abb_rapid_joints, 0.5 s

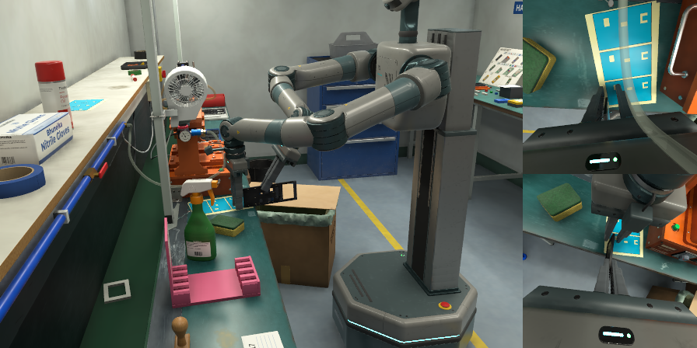R joints 86 -11 -104 87 57 -85 94, 601 188 67, 51 -5 -86, 13 -98 13, 5. L joints 76 29 -86 77 78 -86 60, 697 192 13, 0 2 -100, 19 -98 -1, 28. Torso joints 631. Base. Camera 780 1654 632, -11 -94 -33, -99 13 -3
T_ROB_R: MoveAbsJ [86.3,-10.5,-103.7,87.0,57.1,-85.4,93.8], vmax, fine, tool0;
T_ROB_R: g_MoveTo 4.9;
T_ROB_L: MoveAbsJ [75.8,28.7,-85.6,77.3,77.6,-85.5,59.6], vmax, fine, tool0;
T_ROB_L: g_MoveTo 27.9;
Set_torso [630.7];
Set_base [0.0,0.0,0.0];

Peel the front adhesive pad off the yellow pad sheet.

T_ROB_R: MoveAbsJ [86.8,-11.2,-104.4,86.0,58.1,-86.9,91.9], vmax, fine, tool0;
T_ROB_R: g_MoveTo 0.1;
T_ROB_L: MoveAbsJ [75.3,27.9,-86.1,76.1,77.3,-85.4,59.6], vmax, fine, tool0;
T_ROB_L: g_MoveTo 28.8;
Set_base [0.0,-0.1,0.0];
